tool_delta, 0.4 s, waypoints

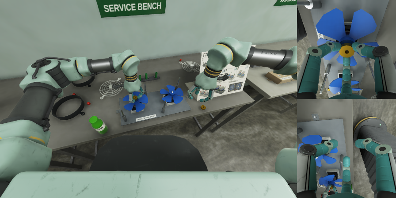R 259 410 339, 0 100 0, -35 0 -94, 43, tips 0 -29 146, 26 15 146, -26 15 146. L -84 470 378, 0 100 -1, -72 1 69, 27, tips 0 21 146, 17 -11 146, -19 -11 146. Base. Head 0 52. Camera 585, 0 79 62, 100 0 0

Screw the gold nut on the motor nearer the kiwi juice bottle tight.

R500500500t500499500i500500500m500500501 L501501499500500625485t500487494i487511492m517509491 B500500500
